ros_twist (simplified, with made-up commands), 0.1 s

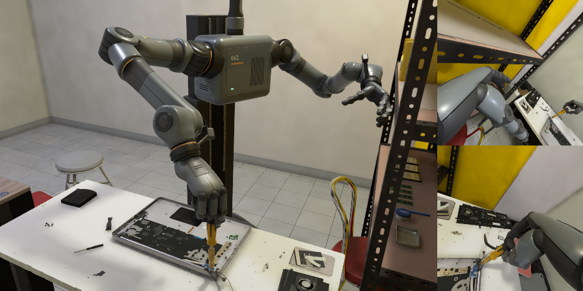R 589 -513 167, 7 0 -100, 100 -5 7, 7, tips 16 29 123, 25 60 125, 6 45 63, -14 43 56. L 547 104 295, -5 -92 -38, -99 0 12, 96, tips 17 13 122, 29 -106 124, 6 -107 125, -18 -107 121. Camera 1070 -865 582, -73 57 -38, 61 79 1

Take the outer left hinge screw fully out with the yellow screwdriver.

right_twist: {linear: {x: -0.002, y: 0.000, z: 0.031}, angular: {x: -0.01, y: 0.00, z: -0.15}}
right_gripper: {position: 0.000}
right_thumb: {thumb_x: 0.000, thumb_y: 0.000, thumb_z: 0.000}
right_index: {index_x: 0.000, index_y: 0.000, index_z: 0.000}
right_middle: {middle_x: 0.000, middle_y: 0.000, middle_z: 0.000}
right_ring: {ring_x: 0.000, ring_y: 0.000, ring_z: 0.000}
left_twist: {linear: {x: 0.000, y: 0.000, z: 0.000}, angular: {x: 0.00, y: 0.00, z: 0.00}}
left_gripper: {position: 0.096}
left_thumb: {thumb_x: 0.000, thumb_y: 0.000, thumb_z: 0.000}
left_index: {index_x: 0.000, index_y: 0.000, index_z: 0.000}
left_middle: {middle_x: 0.000, middle_y: 0.000, middle_z: 0.000}
left_ring: {ring_x: 0.000, ring_y: 0.000, ring_z: 0.000}
